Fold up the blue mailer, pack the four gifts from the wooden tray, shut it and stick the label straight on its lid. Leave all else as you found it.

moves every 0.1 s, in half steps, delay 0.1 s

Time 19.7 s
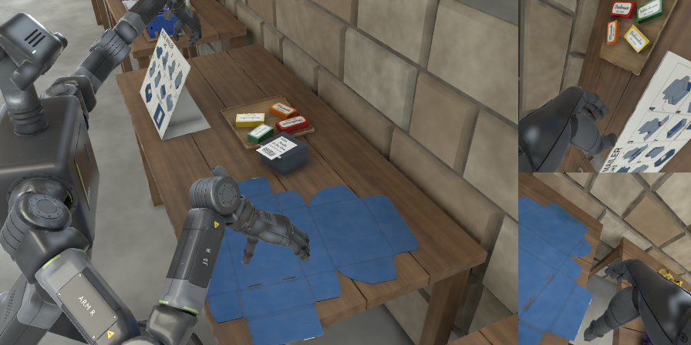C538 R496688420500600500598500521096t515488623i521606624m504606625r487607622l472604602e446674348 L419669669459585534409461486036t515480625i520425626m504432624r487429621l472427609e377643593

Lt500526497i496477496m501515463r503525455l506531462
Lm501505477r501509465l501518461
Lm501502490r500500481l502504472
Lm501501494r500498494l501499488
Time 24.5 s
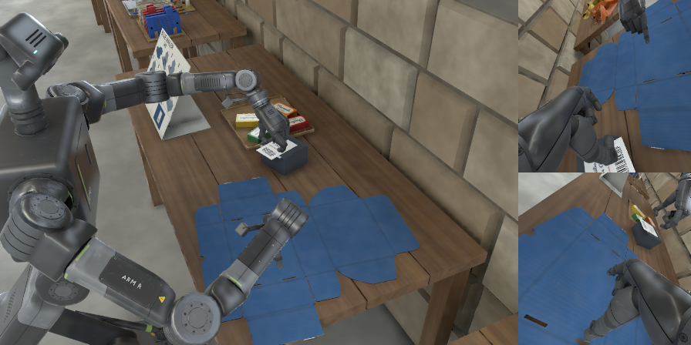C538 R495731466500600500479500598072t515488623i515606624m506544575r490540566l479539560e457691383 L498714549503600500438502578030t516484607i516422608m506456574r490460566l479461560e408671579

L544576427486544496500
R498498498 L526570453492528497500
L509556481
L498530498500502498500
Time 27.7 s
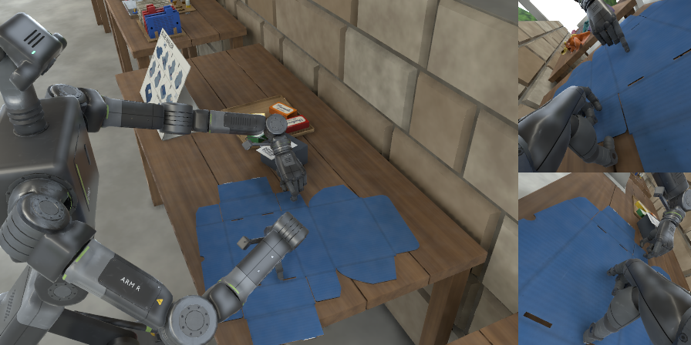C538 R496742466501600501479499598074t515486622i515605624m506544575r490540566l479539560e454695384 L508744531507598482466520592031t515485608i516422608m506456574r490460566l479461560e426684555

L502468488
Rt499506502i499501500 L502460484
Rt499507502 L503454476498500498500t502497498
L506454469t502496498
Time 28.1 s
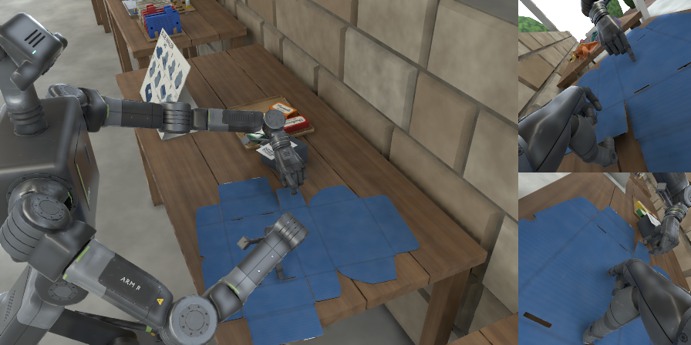C538 R496742466500600501479499598074t516486622i515605624m506544575r490540566l479539560e454695384 L508738530509596475466527590032t515486608i516422608m506456574r490460566l479461560e424684557

Rt499507502 L507456461
Rt499508502 L508460453
Ri500502499 L509468447e506490499
L509478445t502498499
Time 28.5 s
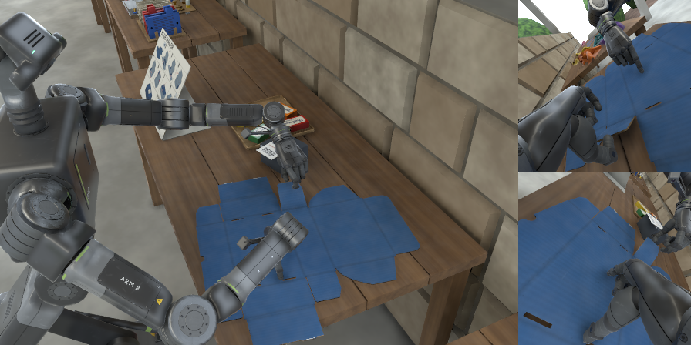C538 R495742466501600501479500598073t515486622i515605624m506544575r490540566l479539560e454695384 L509728524511596475466527590028t515483606i516422608m506456574r490460566l479461560e423683559

Rt499509502i500502499 L512494439502498502500
L516508438505494505500t502501500
Rt500509503i500503499 L514522437509494507500t502503501
L514532441511498508500t501506502
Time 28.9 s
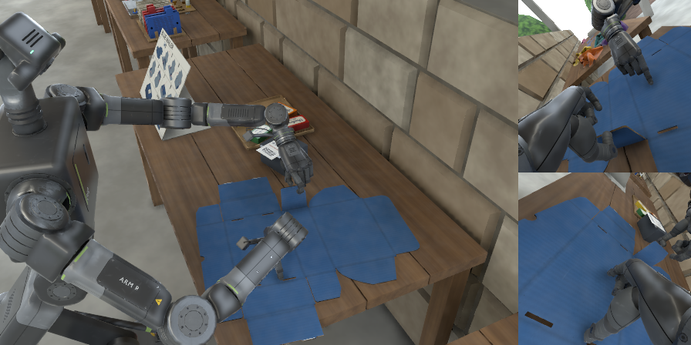C538 R495742466501600500479500598073t514487622i514605624m506544575r490540566l479539560e454695384 L512724513510597478464524590023t517478605i516422608m506456574r490460566l479461560e426681557

Rt501509502 L511538447513500506500t501509502
Ri501501500 L513528449510500503500t500507501
L510522453
Rt499508502 L509524459498500500500t499502500
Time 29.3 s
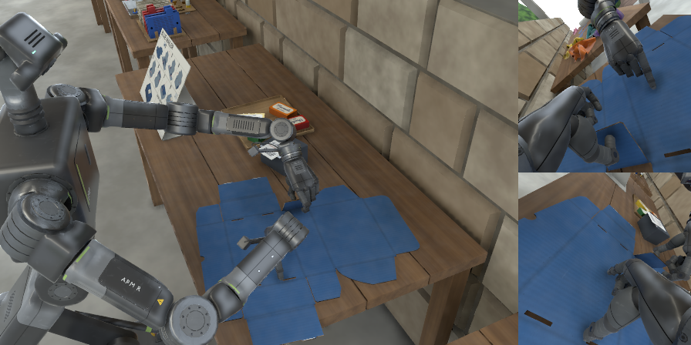C538 R496742465501600500479500598073t516487623i516607623m506544575r490540566l479539560e454694384 L514731502506599486463515592031t518486607i516422608m506456574r490460566l479461560e431681550

Rt499506501i500499500 L507530465494500497500
Rt499505501 L506536471492500497500
L505536478492500497500t499499499
Rt498505501i499498501 L504530484
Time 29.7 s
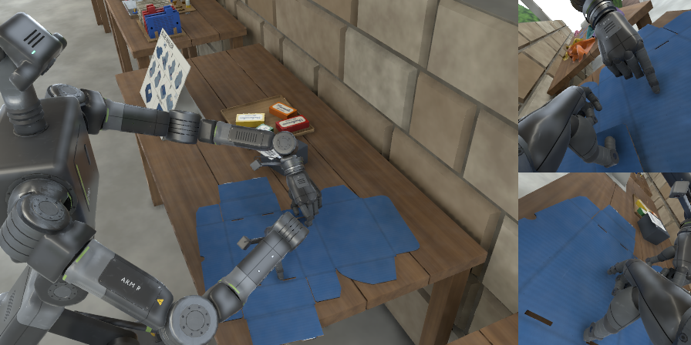C538 R496742465501600500479501598073t516488623i516608623m506544575r490540566l479539560e455694384 L516738495507598483463519591032t517486608i516422608m506456574r490460566l479461560e432684544

Ri499497501 L503522492t499499499
L500512498t499499499
Ri500497501
L500502502
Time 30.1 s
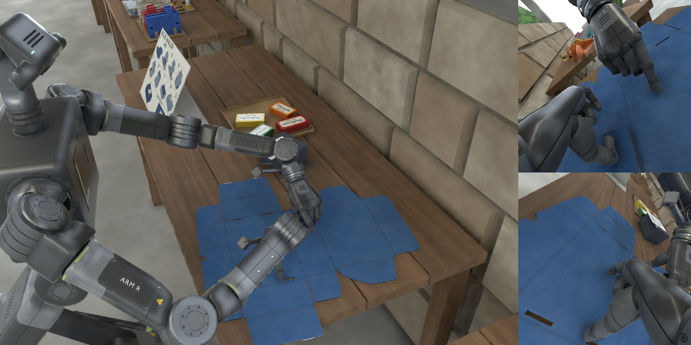C538 R496742465501600500479500598073t515487622i515607623m506544575r490540566l479539560e455694384 L516741493508598481463520591030t516484607i516422608m506456574r490460566l479461560e433686541

Ri500496502 L499484508e500490518
L498464518504500501500
L494452529506500503500
L490452533507498505500
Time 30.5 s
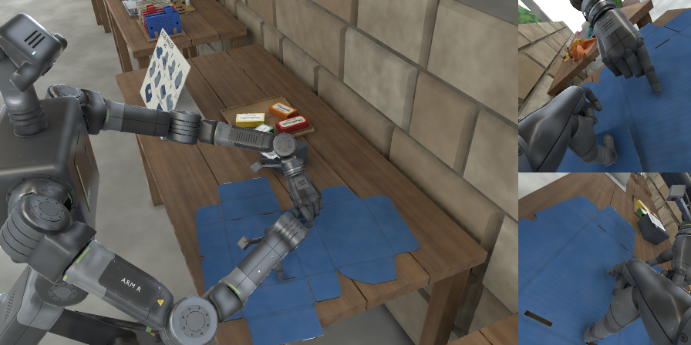C538 R496742466501600500479500598073t515487622i515606624m506544575r490540566l479539560e455695384 L516737495508598483463518591030t515484607i516422608m506456574r490460566l479461560e433684544

Ri500497501 L484440530511494506500t501500500
L475430523513488506500
Ri500497501 L462430513513480506500
L447444505509472505500
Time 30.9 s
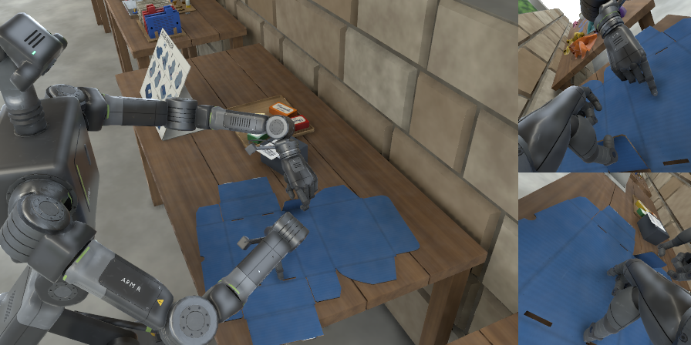C538 R496742466500600500479500598073t515487622i515606624m506544575r490540566l479539560e455695384 L512724501505600492457510590030t516484607i516422608m506456574r490460566l479461560e430679553

Rt498506501 L436472498506466503500
L431498489500462500500
L426512482498462500500e447504550
Rt497505501 L428512482498462500500
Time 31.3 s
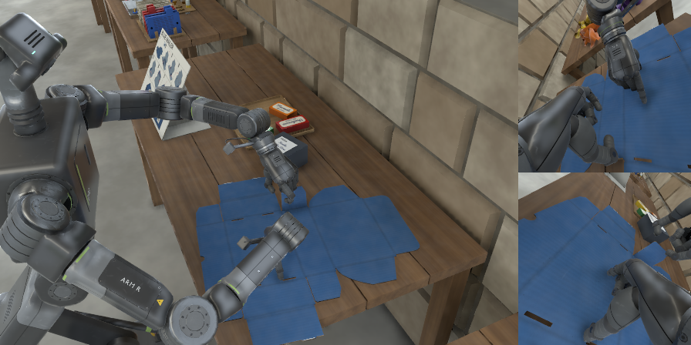C538 R496742466501600500479500598073t515487622i515606624m506544575r490540566l479539560e454695384 L499720501505600496436506577030t516484607i516422608m506456574r490460566l479461560e421676566

L428512482498462500500
L428512482496462499500
L428514482498462498500
L430514483498462498500
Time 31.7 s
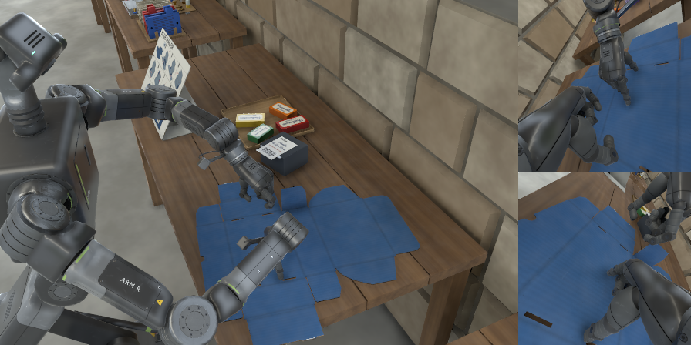C538 R496742466500600500479500598073t515487622i515605624m506544575r490540566l479539560e454695384 L483723497507600497418508557030t516484607i516422608m506456574r490460566l479461560e411679573

Rt498506501 L432512481498460498500
L432512483498460500500
L432512483498462500500
L431514485500462498500
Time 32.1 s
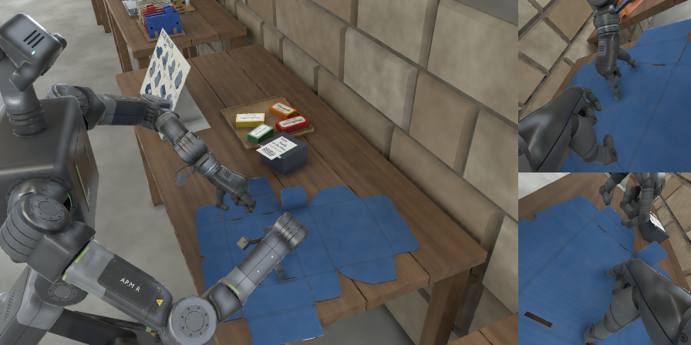C538 R495742466501600500479500598073t515487622i515605624m506544575r490540566l479539560e454695384 L469725494510600498406510532030t516484607i516422608m506456574r490460566l479461560e404687573

L430514483500462498500
Ri501498501 L430514483500462498500
L432516483500462498500e487550460
L436522484500464500500
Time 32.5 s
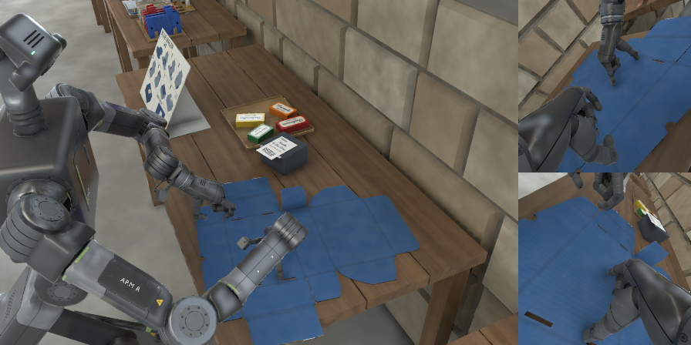C538 R496742466501600500479500598073t515487622i515606624m506544575r490540566l479539560e455695384 L454728491512599500401512505030t516484607i516422608m506456574r490460566l479461560e400697567

L453536488500472500500
L469554492500482500500
L486558498500492500500
L496552499
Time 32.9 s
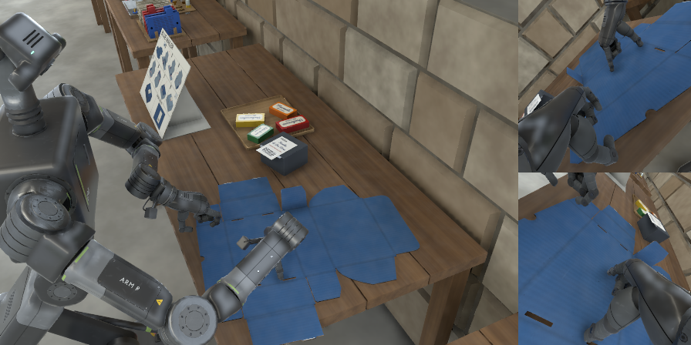C538 R496742466501600500479500598073t515487622i515606623m506544575r490540566l479539560e454694384 L445736488513599502402513488030t516484607i516422608m506456574r490460566l479461560e395706560

L502532502
hold
Ri500496502
hold
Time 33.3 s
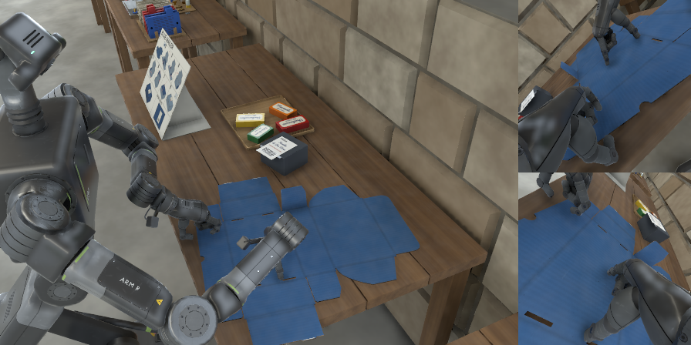C538 R496742466501600500479500598073t515487622i515606623m506544575r490540566l479539560e454694384 L445742489513599502402513488030t516484607i516422608m506456574r490460566l479461560e392708560

L502500500
Ri501496502
hold
Rt499505501i501495502 L504502501
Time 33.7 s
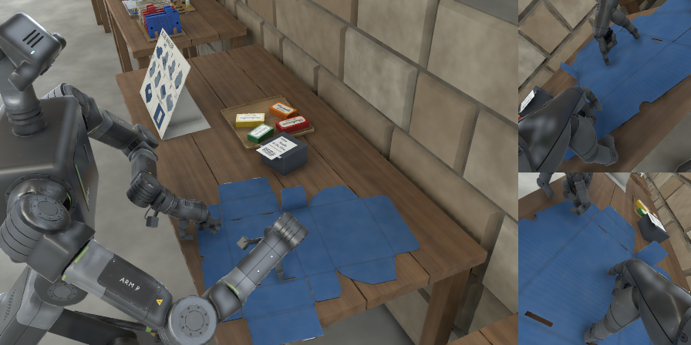C538 R496742466501600500479500598073t515487622i515606623m506544575r490540566l479539560e454694384 L445742489513599502402513488030t516484607i516422608m506456574r490460566l479461560e392708560

L506502501e508498501
Le508498501
hold
hold
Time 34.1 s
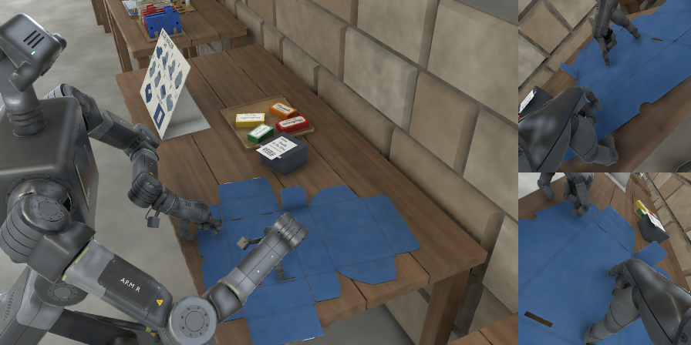C538 R496742466501600500479500598073t515487622i515606624m506544575r490540566l479539560e455695384 L445742489513599502402513488030t516484607i516422608m506456574r490460566l479461560e393707560

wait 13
Rt499505500
hold
hold
Rt498506501
hold
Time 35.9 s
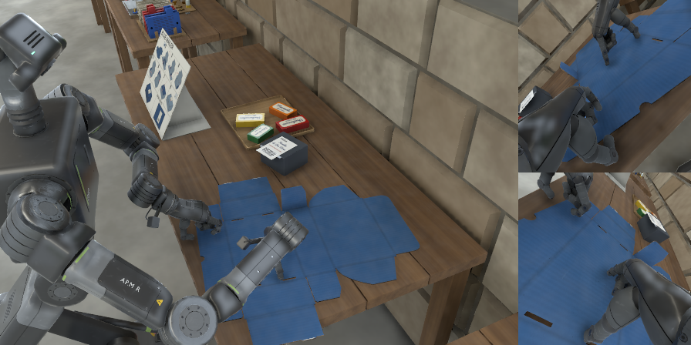C538 R496742466501600500479500598073t515487622i515606624m506544575r490540566l479539560e455695384 L445742489513599502402513488030t516484607i516422608m506456574r490460566l479461560e393707560

hold
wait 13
Ri500496501
hold
hold
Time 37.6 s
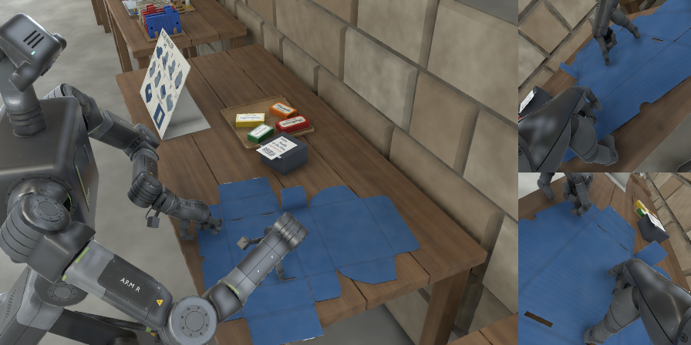C538 R496742466501600500479500598073t515486622i515605624m506544575r490540566l479539560e455695384 L445742489513599502402513488030t516484607i516422608m506456574r490460566l479461560e393707560

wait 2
Ri501498501
hold
Ri501498500
Rt499506501
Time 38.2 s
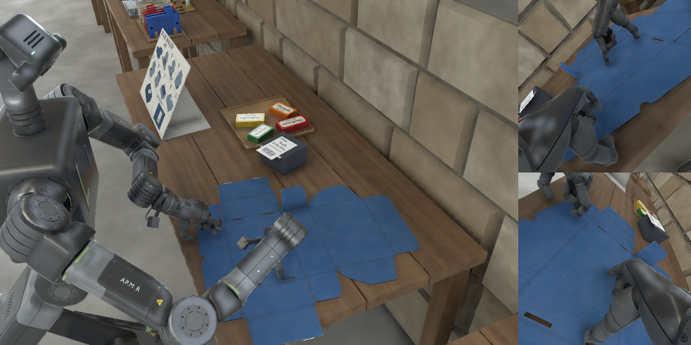C538 R495742466501600500479500598072t515487622i515605624m506544575r490540566l479539560e455695384 L445742489513599502402513488030t516484607i516422608m506456574r490460566l479461560e393707560

hold
Ri501499500
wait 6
Ri501500499
Ri500501499
hold
Ri501502499
hold
Ri501503498
hold
Ri500503498 L502502500
L504514503
Ri500504498 L506526503
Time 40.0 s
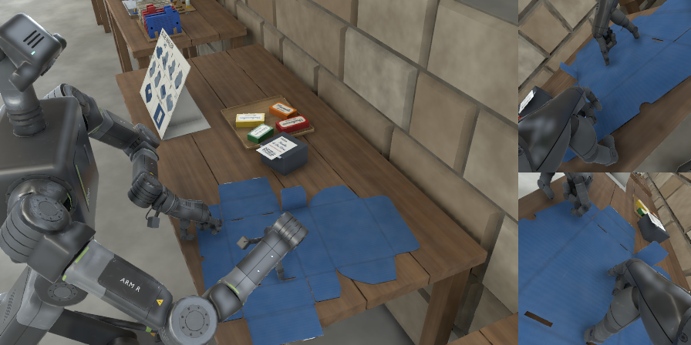C538 R496742466501600500479500598072t515488622i515606623m506544575r490540566l479539560e455695384 L445743488513599502402513488030t516484607i516422608m506456574r490460566l479461560e393707560

L509522505
Ri501504498 L514508504
R498518500i501504498 L517508506
L517508506
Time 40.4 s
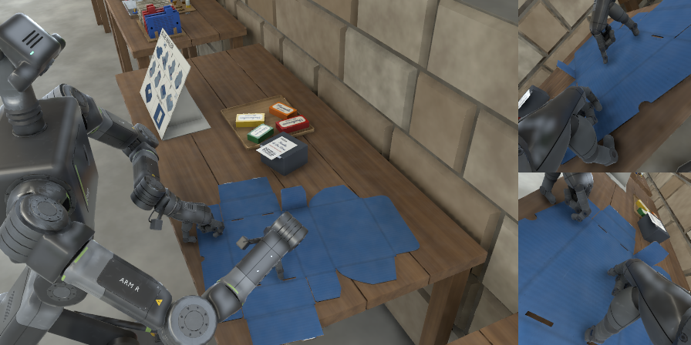C538 R495742465501600500479501598072t514488622i515607623m506544575r490540566l479539560e455695384 L447745489512599501402512488030t516484607i516422608m506456574r490460566l479461560e392707561

Rt500505501i501505497 L513504506501500494500
L507498505502500484500
L505492505503498480500
L504488503502498484500
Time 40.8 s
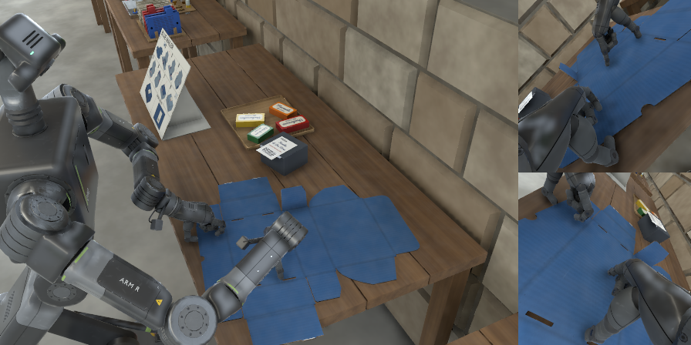C538 R495742465501600499479501598072t514488622i515607623m506544575r490540566l479539560e455695384 L448744489518598502402518488031t516485607i516422608m506456574r490460566l479461560e392707561

Rt501505501 L498492500501500496500e502496502
Ri502505497 L490500497499500508500
L492510499498500516500
L498518500498500516500
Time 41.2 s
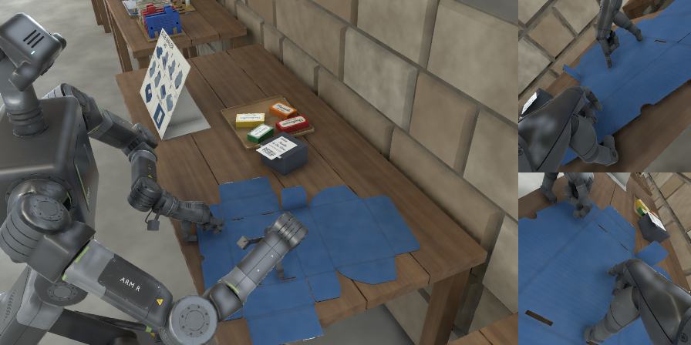C538 R496742465501600499479501598072t515488622i515607623m506544575r490540566l479539560e455694384 L447744489518598502402518488030t516484607i516422608m506456574r490460566l479461560e391707561

L506514503
L512510504499500504500
L516508504
L516508504
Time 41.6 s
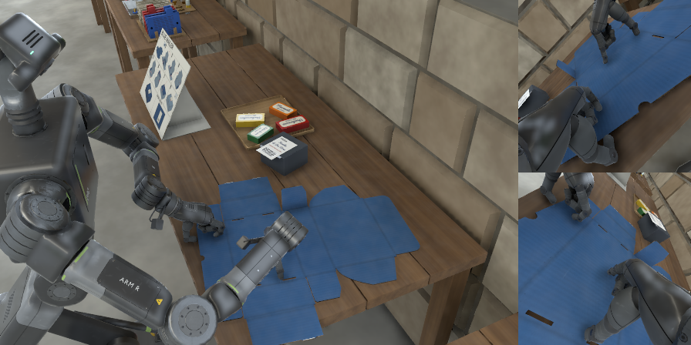C538 R496742465501600499479501598072t515489622i515608623m506544575r490540566l479539560e455694384 L447745489511599501401512488030t516484607i516422608m506456574r490460566l479461560e392707561

L512504504501500490500
L505498505503500480500
L503494504506500469500
L504488503507500463500
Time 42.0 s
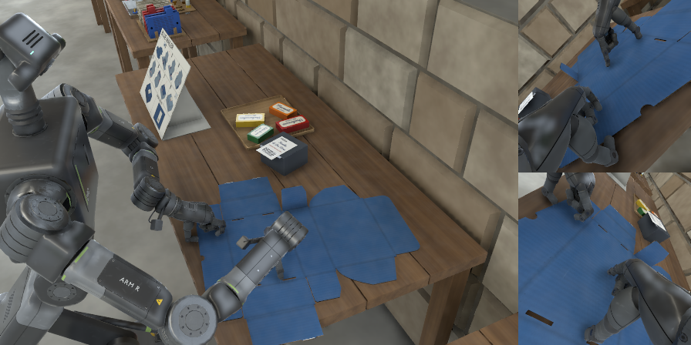C538 R496742465501600499479501598072t515489622i515608623m506544575r490540566l479539560e455694384 L448744489519598502403519488031t516485607i516422608m506456574r490460566l479461560e392707561

L504482503505500460500e479504503
Rt501504501 L502474502503500462500e483502504
L504464501503500464500e488502502
L508458501504500468500t500498499e494502499
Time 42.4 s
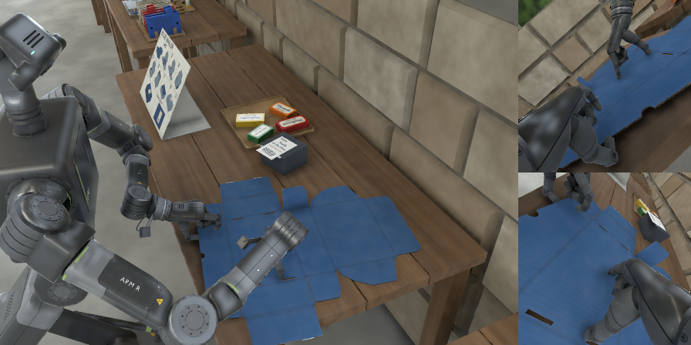C538 R496742466501600499479501598072t515488622i515608623m506544575r490540566l479539560e455694384 L449740490544590505411544489031t516485607i516422608m506456574r490460566l479461560e387708562

L516454502503500480500e506496501
L526450503e516492502
L535450507t501497499e526488503
L543454508500498502500e532486502
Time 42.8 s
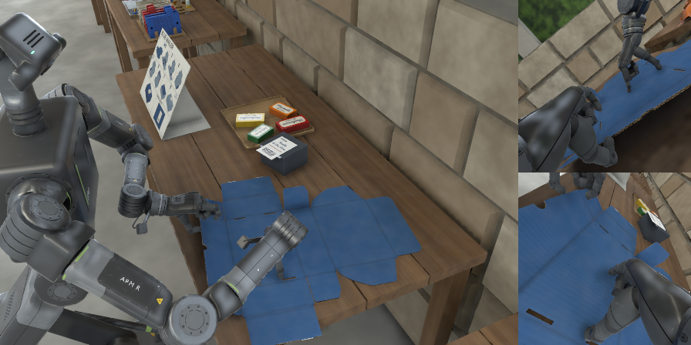C538 R496742466501600499479501598072t515489622i515608623m506544575r490540566l479539560e455694384 L452731491553584507416554490031t515485608i516422608m506456574r490460566l479461560e387708562

L547464508499498510500t502497499e536484501
L554472507498500516500t502497499e540482501
Ri503503498 L559488508497500522500t502497499e544480502
Rt502504501 L563502510497500526500t502498499e544480500
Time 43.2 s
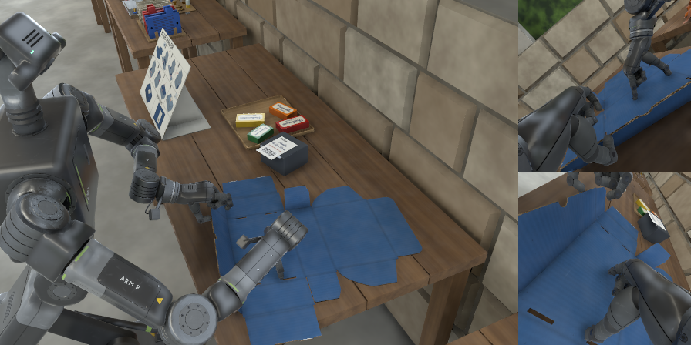C538 R496742466501600499479501598073t515489622i515609622m506544575r490540566l479539560e455694384 L460725492546589506412546489029t515483607i516422608m506456574r490460566l479461560e394705563

Ri503503499 L565510513496500530500e543478498
L565512514496500532500e543478496
Ri503502499 L563514512494498529500t499500500e541478493
L557516511495498524500
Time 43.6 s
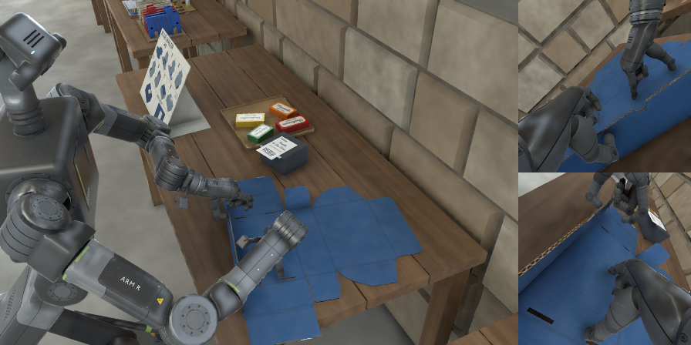C538 R496742466501600499479501598073t515489622i515609622m506544575r490540566l479539560e455694384 L471727494526596504404526488028t517482606i516422608m506456574r490460566l479461560e403700562

Ri502501499 L553520513498500516500t499501500
L547522512
Ri502501499 L539522511
L531522508t498500500
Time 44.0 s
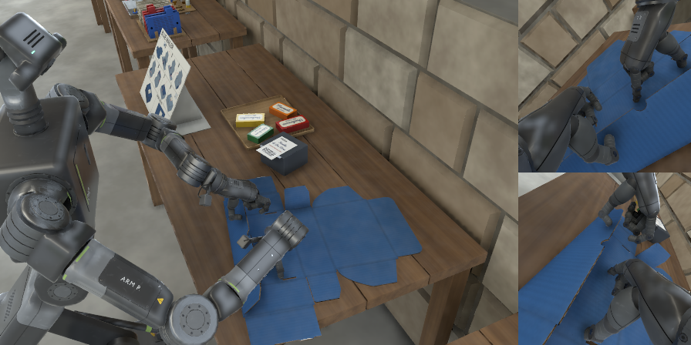C538 R496742466501600499479501598072t515489622i515608623m506544575r490540566l479539560e455694384 L481732496516599502402516488030t517484607i516422608m506456574r490460566l479461560e408698560

L521516507
Ri502501499 L510512503
L494500501500500502500
L476486497499500506500
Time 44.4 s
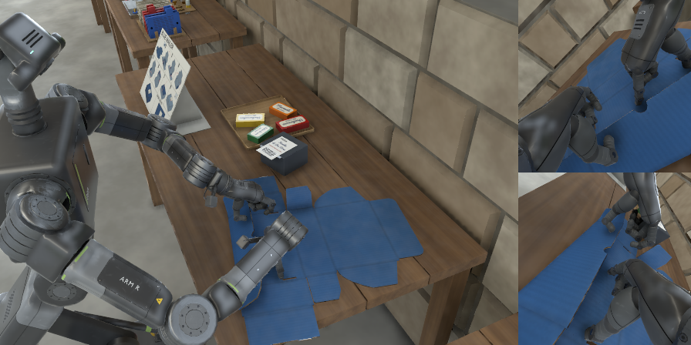C538 R496742466501600499479501598072t515489622i515608623m506544575r490540566l479539560e455694385 L483733497516599502402516488030t516484607i516422608m506456574r490460566l479461560e409698560

L463482493498500514500
R495516495 L455480492497500520500e510490503
R491502495 L458474499499506520500e508480513
R485488494 L463464507500514518500
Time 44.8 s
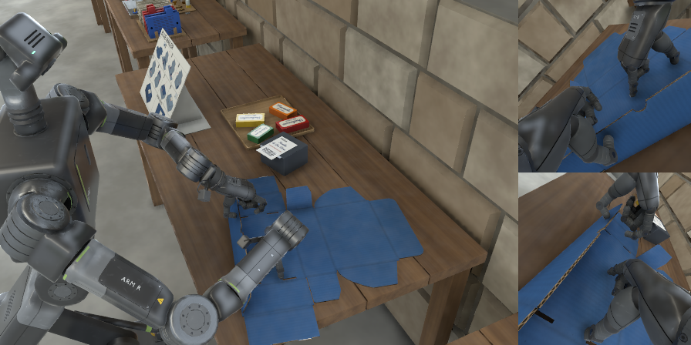C538 R496742466501600499479501598072t515489622i516608623m506544575r490540566l479539560e455694384 L475730495506600500401506488030t515484607i516422608m506456574r490460566l479461560e409697560

R463484493 L462454515500520518500
R439488490t500499501i500502499 L455452518499524520500
R423494486t499497501i498501500 L444462527500526516500
R421498486t499496500i498501500 L435478536502530514500
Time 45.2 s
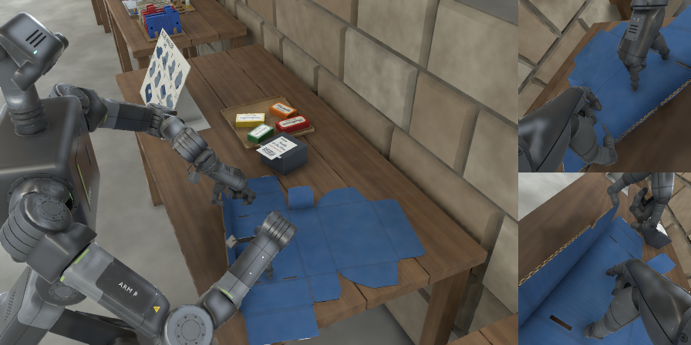C538 R487740464500600500479500598069t516491623i517605624m506544575r490540566l479539560e452695380 L466721499493600500400493502030t515484607i516422608m506456574r490460566l479461560e409691566

R433502489 L428492541502532512500t501500500
R445510491 L428496545502534512500
R467518494 L425498547502534512500
R486524496 L425500547503534510500
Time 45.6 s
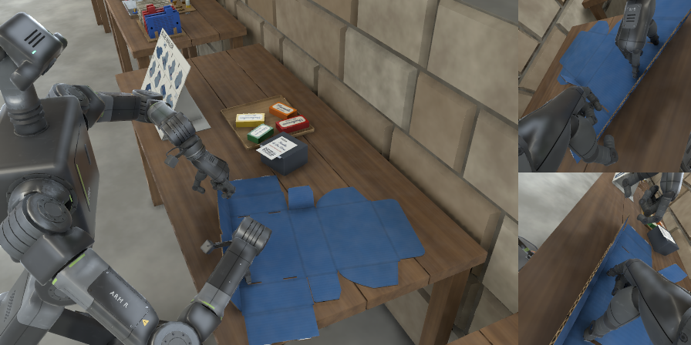C538 R474741462500600500479500598071t515488623i515604624m506544575r490540566l479539560e447698372 L452719508485599505404484525030t516484607i516422608m506456574r490460566l479461560e398684577

R496518499 L428504545503532510500
L432510544501532508500
L451530536498526502500
Ri502503499 L472548527495520495500
